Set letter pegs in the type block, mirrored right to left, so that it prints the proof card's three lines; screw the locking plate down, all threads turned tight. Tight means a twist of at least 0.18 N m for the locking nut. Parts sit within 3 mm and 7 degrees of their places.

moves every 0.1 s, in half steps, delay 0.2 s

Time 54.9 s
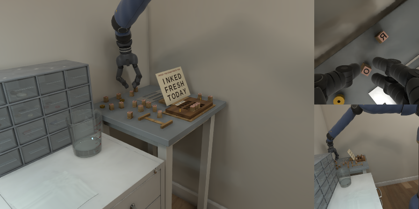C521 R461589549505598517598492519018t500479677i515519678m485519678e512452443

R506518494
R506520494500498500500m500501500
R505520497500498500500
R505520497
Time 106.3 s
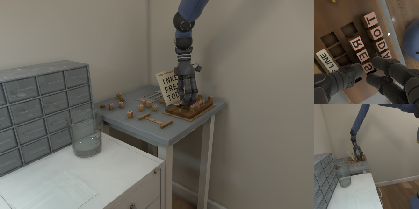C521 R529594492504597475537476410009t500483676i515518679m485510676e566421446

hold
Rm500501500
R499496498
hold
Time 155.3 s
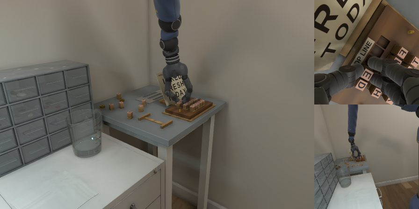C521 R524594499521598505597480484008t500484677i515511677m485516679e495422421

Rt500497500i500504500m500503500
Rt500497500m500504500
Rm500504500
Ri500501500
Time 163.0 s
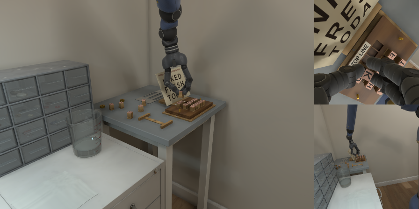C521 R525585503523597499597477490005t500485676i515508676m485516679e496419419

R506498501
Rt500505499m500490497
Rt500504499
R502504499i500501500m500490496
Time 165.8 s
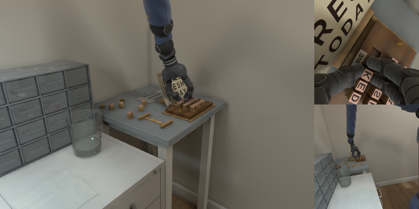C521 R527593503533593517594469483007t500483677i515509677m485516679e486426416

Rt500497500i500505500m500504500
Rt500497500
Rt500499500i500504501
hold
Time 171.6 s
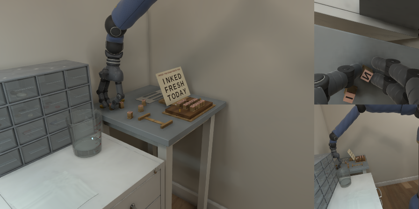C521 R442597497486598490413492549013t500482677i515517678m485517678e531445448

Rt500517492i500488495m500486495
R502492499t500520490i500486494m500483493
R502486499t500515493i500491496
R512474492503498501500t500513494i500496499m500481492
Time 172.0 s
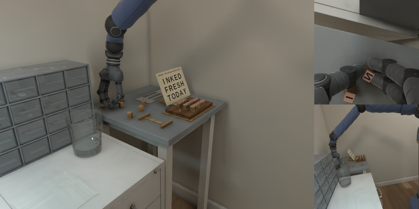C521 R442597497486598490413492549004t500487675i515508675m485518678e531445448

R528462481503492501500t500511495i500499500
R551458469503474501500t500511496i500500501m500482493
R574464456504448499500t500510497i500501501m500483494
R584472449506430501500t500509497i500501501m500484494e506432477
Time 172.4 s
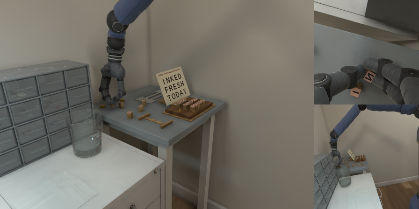C521 R446591495486599491411491545000t500488675i515503673m485518678e534440448

R584480449506420501500t500508497i500502501m500486495
R581484452506416501500t500505498i500504502m500488496
R577490457503416501500t500503498i500505501m500490496
R574490463501414502500t500502499i500505502m500491497
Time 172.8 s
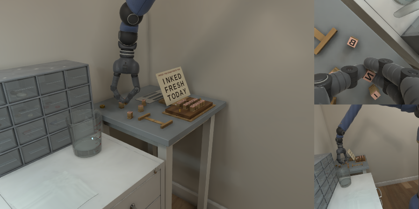C521 R463587484490599490401489494002t500488676i515505674m485518679e538422442

R574490468501414502500t500502499
R576488476501414502500t500505498i500501500m500489496e463468469
R574486485499414503500t500508497i500498499m500488495e459476470
R574488496499414503500i500497499
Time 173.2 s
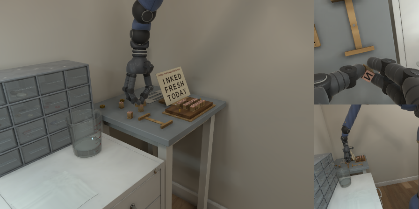C521 R479585477495599488424489436006t500486676i515510676m485517678e536411435

R574488506498414504500m500487495
R573490516497414502500t500508497
R570488526495414503500
R565488534493414504500
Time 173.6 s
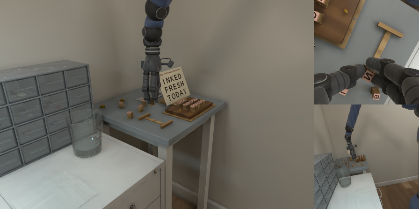C521 R497583478501599487486487402004t500486676i515507675m485517678e526403427

R565488541493414504500t500507497i500501500m500488496e453526498
R562490550493414504500e451536501
R558490555492416506500t500506498e458544509
R560492561492416506500
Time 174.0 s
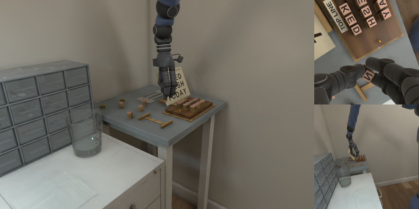C521 R509582485506599485541484410004t500486676i515508675m485517678e519405425

R566494567490418507500
R566498567490424507500m500489496
R567506569490430507500
R556514559493444504500
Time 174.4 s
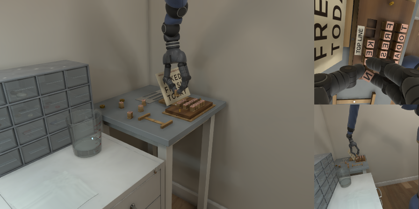C521 R522581499512598484586482452005t500486676i515508675m485517678e512413426

R539526541495466503500
R522524522498484501500t500506498i500501501
R512512507
hold
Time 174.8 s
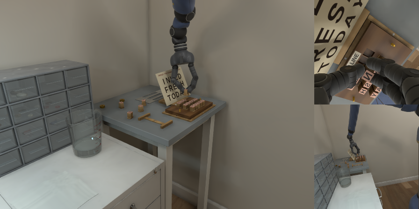C521 R532585510514597483597483485005t500486676i515508675m485517678e511425432

Rm500491497
Rt500505498i500501500
R501506497501498502500t500504498m500492497
R499518496502496503500t500504499
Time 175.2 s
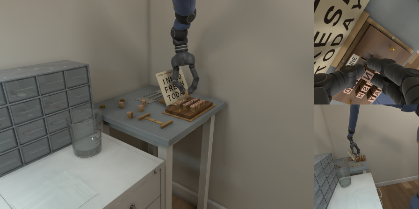C521 R532586510514598484598483486005t500485676i515509676m485517678e511426433

R498526494502496506500m500491496
R497524492t500506498m500490496
R498516494
R501508497i500499500m500491497
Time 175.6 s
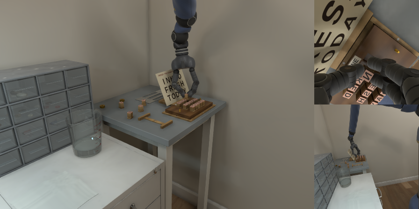C521 R532591509512598484598486488006t500485677i515510676m485516678e511428434

R502504499
R503502501
R501500502t500506498
R501498502i500501500m500492497
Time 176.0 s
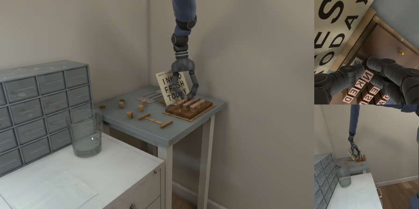C521 R531593509512598485598486488006t500485677i515509676m485516678e511430435

R502498499503500498500t500505498
R501498494511500495500
R497498492517500493500
R497496492519498492500m500491497
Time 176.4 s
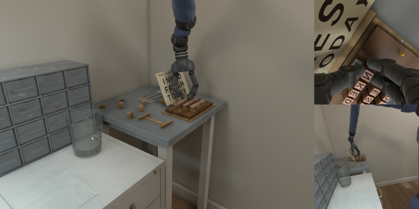C521 R531594510513598486598485488006t500485677i515510676m485516678e511430435

R499498491518498491500
R498500489519498492500t500506498
R499498491516500495500
R501496494508500497500
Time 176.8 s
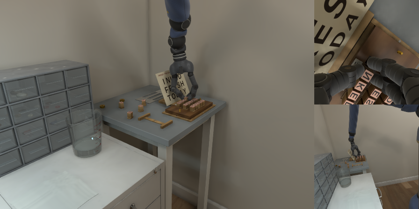C521 R531594508519598499597482486006t500485677i515510676m485516678e504427429

hold
hold
Rt500504499m500493498
Rt500501499m500498499
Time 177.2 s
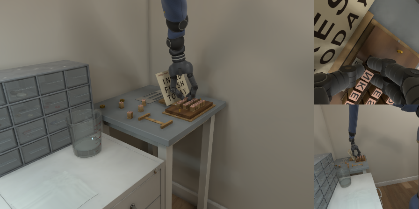C521 R531594508520598505597481485006t500485677i515510676m485516678e500425426

Rt500499500i500501500m500501500
Rt500498500i500503500m500502500
Rt500497500i500504500m500503500
Rt500497500i500504500m500503500
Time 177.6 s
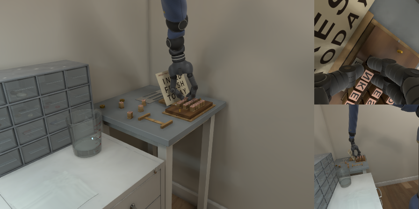C521 R531594508520598504597481486009t500483677i515511676m485518678e500425426

Rm500503500
Rm500503500
hold
Rm500503500
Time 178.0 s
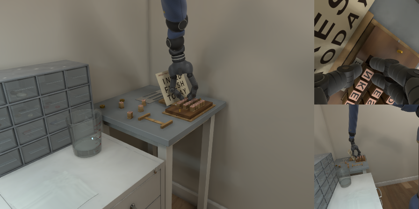C521 R531594508520598504597481486015t500481677i515515676m485520678e500425426

Rm500501500
R500494500
R500488500
R501478502t500498500i500501501m500499501
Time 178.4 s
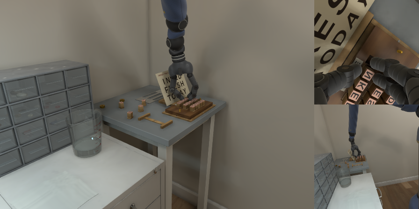C521 R531594508520598504597481486016t500480677i515515676m485522678e500425426

R499470498i500502501m500497500
R491462487t500499499i500503501
R480460470i500503501m500498500
R458468444503504501500e477470465
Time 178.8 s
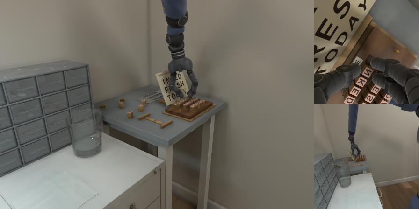C521 R530589508520598505597481486017t500479677i515516677m485520678e500423425

R435482423504506502500e470470458
R411492427505508504500e473478463
R394500448505510504500e479490475
R383504479503510505500e482506490
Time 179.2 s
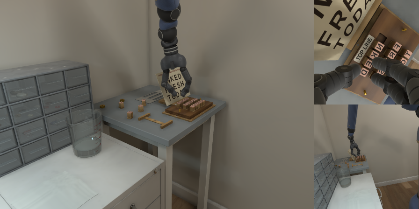C521 R519584495519598506597482482018t500479676i515518678m485519678e495414416

R378504504503510505500
R378504523506510506500
R382502532506510506500
R383502537506510506500
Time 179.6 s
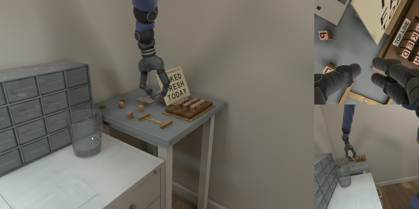C521 R493585493517598508596486474018t500479676i515518678m485519678e491412411

R386504537506510506500
R394506536504508507500
R413508531503504505500
R434510524502502503500e482558517
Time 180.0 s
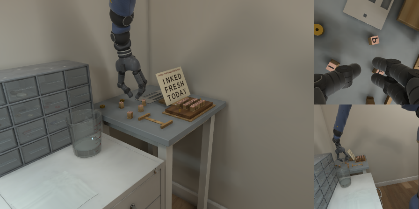C521 R468586500515598511594490467018t500479676i515518678m485519678e489419414

R455512515
R478508507502500503500
R496500501
hold
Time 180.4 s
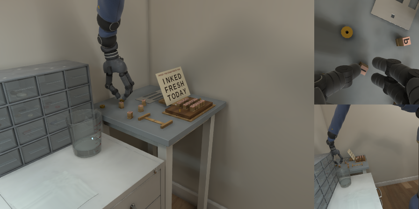C521 R454589505514598511593491465018t500479676i515518678m485519678e486427416

hold
hold
hold
R500514500t500499501i500502501m500502500
R500530500
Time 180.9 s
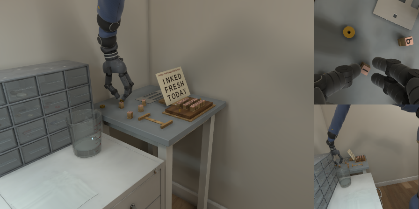C521 R454590505513598512593492465018t500479676i515518678m485519678e486428416

R503534501t500499500i500502500
R503524498
R502510496
R503500498
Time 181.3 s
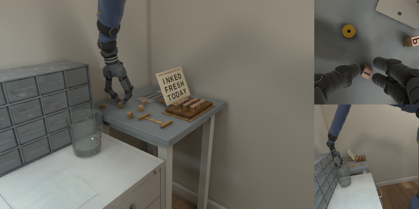C521 R454596506513598512593492465020t500478677i515520678m485521678e485433418

hold
hold
Rt500504500i500496500m500495500
Ri500495500m500494500
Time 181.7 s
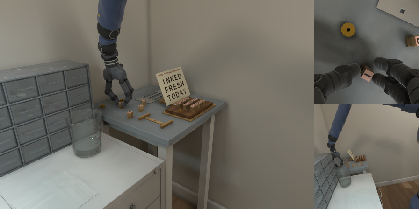C521 R454597506513598512593492465021t500478676i515521678m485521678e485433418

Rt500505500i500495500
Rt500502500i500499500m500499500
Rt500509497i500494498m500492497
Rt500518492i500487495m500485494
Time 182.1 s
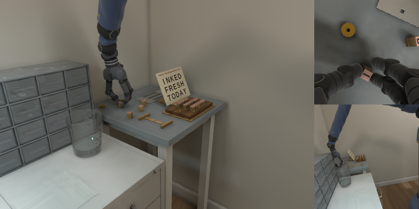C521 R454597506513598512593492465012t500482677i515516678m485516679e485433419

Rt500521490i500484493m500481492
R503490498t500517492i500490495
R506480498t500514494i500495499
R522468493t500511495i500500501m500482493
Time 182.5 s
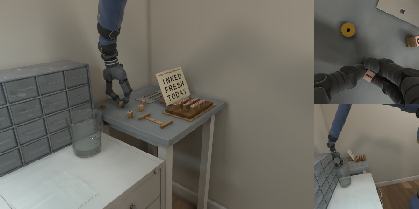C521 R454597506513598512593492465000t500488674i515503673m485518679e485433419

R543458486497498499500t500510496i500501501m500483494
R579456479494496499500t500509497i500502501m500484494
R611462472492494498500t500507497i500503501m500485494
R626470469487494499500t500506497i500503501m500486495e530468506
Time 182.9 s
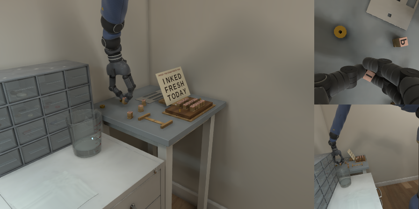C521 R460590504513599511594492466000t500487675i515503673m485518679e487427417

R630474469484492498500t500505498i500504501m500487495
R633478472483490497500t500504499m500488496
R636480477482490498500t500505498i500502501m500486495
R635482487482490498500t500507498i500500501
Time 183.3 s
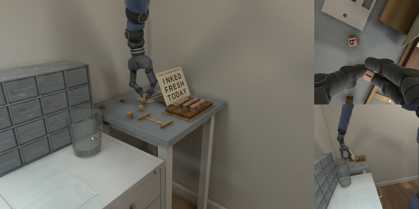C521 R487585497513599504595489472003t500486675i515506674m485517679e494416416

R635482502483490499500i500499500
R628482531483492499500
R617484557484492498500t500506497i500501500m500489496e544550560
R595494579487492499500t500505498i500502501m500490497e543566565
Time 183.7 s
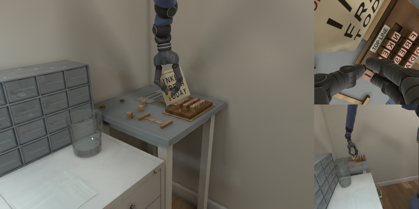C521 R515581496513599493597486481004t500485676i515507675m485516679e502412420

R572508580490494499500t500504498
R547524557i500502501m500490496
R527532530497500499500t500504499
R511520509500500500500
